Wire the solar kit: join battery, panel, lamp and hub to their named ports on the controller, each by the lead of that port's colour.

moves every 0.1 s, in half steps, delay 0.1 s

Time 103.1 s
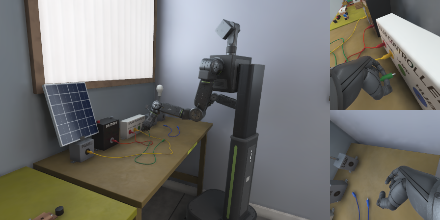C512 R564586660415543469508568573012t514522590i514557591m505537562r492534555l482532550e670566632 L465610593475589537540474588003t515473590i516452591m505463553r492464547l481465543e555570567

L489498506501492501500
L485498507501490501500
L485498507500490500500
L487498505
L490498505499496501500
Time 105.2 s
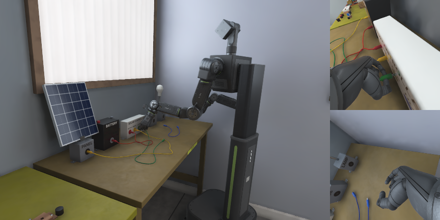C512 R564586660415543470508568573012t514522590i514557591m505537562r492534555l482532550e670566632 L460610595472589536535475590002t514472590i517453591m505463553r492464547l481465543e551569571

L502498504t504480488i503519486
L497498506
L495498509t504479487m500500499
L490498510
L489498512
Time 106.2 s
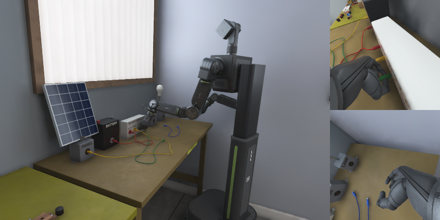C512 R565586659415543470508568573012t514522590i514557591m505537562r492534555l482532550e670566632 L459609596472589536534475590000t513470589i515452591m505463553r492464547l481465543e549568573

hold
hold
hold
L500498503
L507498496
L507498496
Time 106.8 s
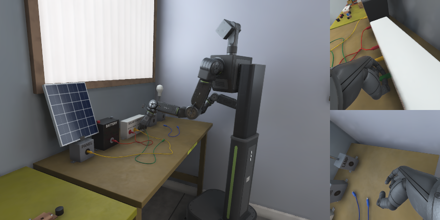C512 R565586659415543470508568573012t514522590i514557591m505537562r492534555l482532550e670566632 L458609597472589536534475591000t512469589i515451591m505463553r492464547l481465543e549568573

hold
hold
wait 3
Lt503482489i504519488
Lt502487493i503515492m500499499r500499499
Lt501490495i502512494
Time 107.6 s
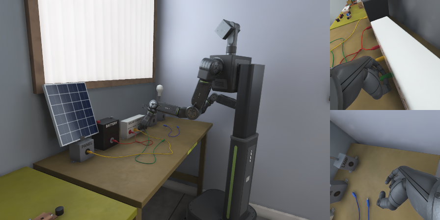C512 R564586660415543470508568573012t514522590i514557591m505537562r492534555l482532550e670566632 L459609596472589536535475590000t514470590i515452592m505462552r492464547l481465543e550568572

Lt501491495i502511494
hold
L503498500t501490494i501512493m500500501
L499496501t500494497i498508496
L494496503t499500500i498501499m500500499
L494498503t500501500i500499500m500500499
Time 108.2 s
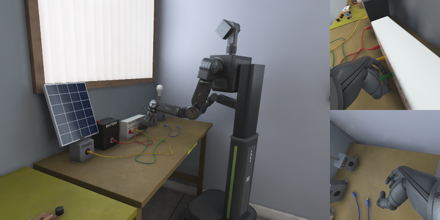C512 R564586660415543469508568573012t514522590i514557591m505537562r492534555l482532550e670566632 L459610596472589536534475590001t514471590i518452592m505462552r492463546l481465543e550568572

Lt500502500i500498500
Li500498500
Lt500503500i500497499m500500501
L500498500t500506501i499493499m500501504r500501501l500500501
Li498494499m500501505r500502505l501502504
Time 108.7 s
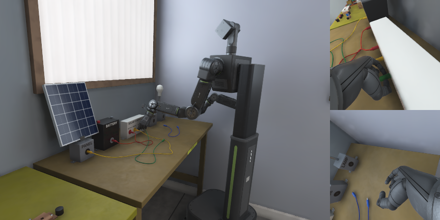C512 R564586660415543469508568573012t514522590i514557591m505537562r492534555l482532550e670566632 L458609597472589536535475590006t513473590i517448592m505462551r492463546l481465543e549568573

Lt501503501i498496500m500502507r500502507l500501503
Lt501501500m500501506l501502505
L503496497m500500505
L508486491502502504500m500500503r500500502l501501503
L518470484505506510500m500500502
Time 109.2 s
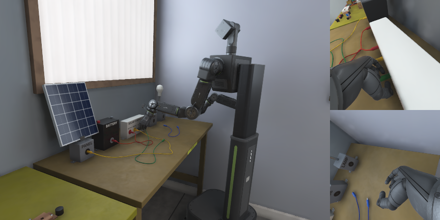C512 R564586660415543469508568573012t514522590i514557591m505537562r492534555l482532550e670566632 L458609597472589536535475590012t514478591i515443592m505464560r492466553l482467548e549568573

L535454475506508517500l500500501
L551446466509512522500r500500501l500500501
L570446456509520528500e597514424
L578452450508528529500r500501501e605506398
L572472447503536523500e586494377
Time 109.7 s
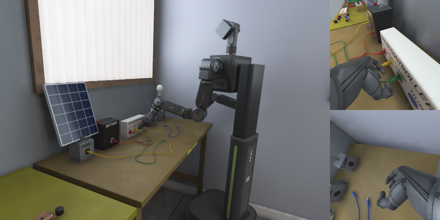C512 R564586660415543469508568573012t514522590i514557591m505537562r492534555l482532550e670566632 L465601592465584542543475587012t514478590i515443592m505464562r492466555l482468550e560571565

L555492450498542514500e560484375
L541508451495546509500e538476379
L534516452492548506500e527468385
L533516454492548506500e521462388
L531516455492548506500
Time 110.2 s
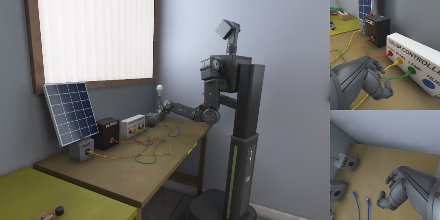C512 R564586660415543469508568573012t514522590i514557591m505537562r492534555l482532550e670566632 L476599581469580551569482570012t514478590i515443592m505464562r492466556l482468550e573568540

L531514455492548506500
L530514457492548506500
L531514458492548506500
L531516458492548506500
L531514458492548506500
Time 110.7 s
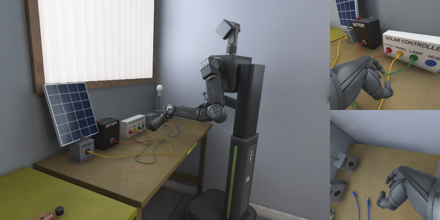C512 R564586660415543469508568573012t514522590i514557591m505537562r492534555l482532550e670566632 L483602572484583554590490543012t514478590i515443592m505464562r492466556l482468550e575557519

L530514457492548506500e468414409
L530514460490548507500e457408415
L530516460492548506500e448406424
L531516458492548506500e442406434
L531516458492546506500e436406445
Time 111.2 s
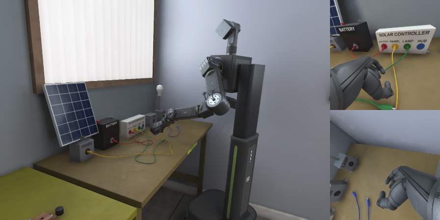C512 R564586660415543469508568573012t514522590i514557591m505537562r492534555l482532550e670566632 L490605564498586551599496510012t514478590i515443592m505464562r492466556l482468550e569540500

L531514458492546506500e431408457
L533514462490544505500e431416468
L529512467492538503500e450440480
L522510474494530503500e474466489
Le490486496
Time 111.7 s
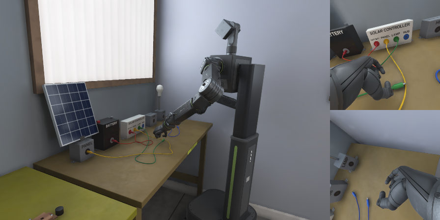C512 R564586660415543470508568573012t514522590i514557591m505537562r492534555l482532550e670566632 L497609555511589545598499478012t514478590i515443592m505464562r492466556l482468550e556522491

L504500493497508503500
hold
hold
hold
L501500501
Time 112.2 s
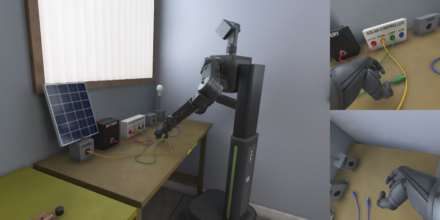C512 R564586660415543470508568573012t514522590i514557591m505537562r492534555l482532550e670566632 L498609553513590542596500471012t514478590i515443592m505464562r492466556l482468550e555521491

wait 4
L502498504
hold
hold
hold
L506510517500502500500
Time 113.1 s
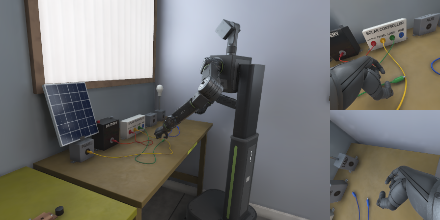C512 R564586660415543470508568573012t514522590i514557591m505537562r492534555l482532550e670566632 L498609553513590542596500471012t514478590i515443592m505464562r492466556l482468550e556521491

L511524532501504499500
L512536542501506499500
L511542541t500497500i500503500
L509540528500504500500t500495500i500505500
L508536518i500505500
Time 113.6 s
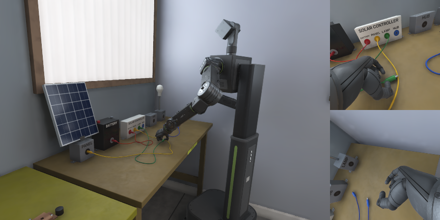C512 R564586660415543470508568573012t514522590i514557591m505537562r492534555l482532550e670566632 L500615559514589542595500468011t514477590i515444592m505464562r492466556l482468550e556528493

L504524507i500505500
Li501505500
hold
Lt499498500
Lt500499500i500503499
